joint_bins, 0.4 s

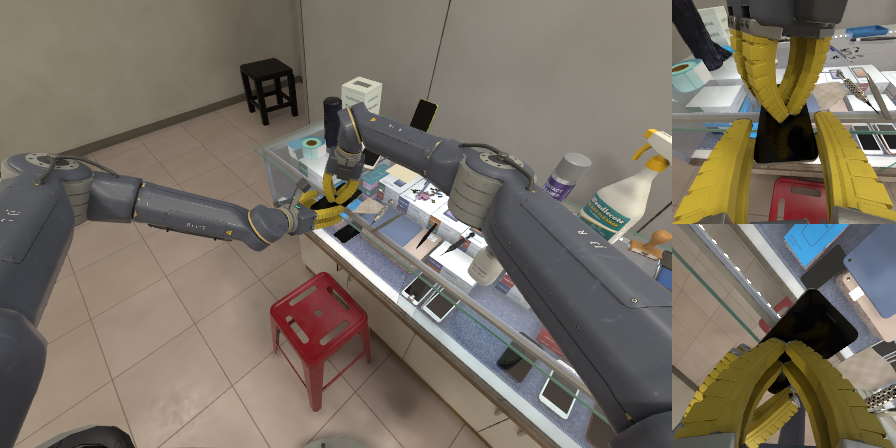R joints 79 -4 -89 43 -117 89 -163, 728 99 915, 0 21 -98, 3 -98 -21, 0. L joints 78 41 -116 105 -13 -41 -58, 692 118 916, 78 -50 -37, -54 -84 0, 75. Camera 99 11 1484, 68 9 -73, 14 -99 0

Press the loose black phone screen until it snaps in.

124 125 127 122 128 124 125 1 128 128 128 127 128 129 128 137
